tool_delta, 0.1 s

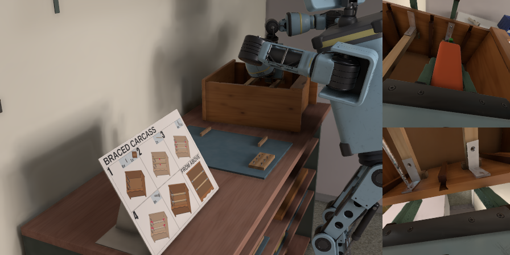R 401 575 2321, 2 100 0, -91 2 40, 110. L 382 575 2119, 35 42 84, 92 1 -39, 42. Base. Camera 750, -1 36 93, 100 2 0

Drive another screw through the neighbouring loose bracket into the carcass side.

R507500500500501501500 L504504510499501501490 B500500500
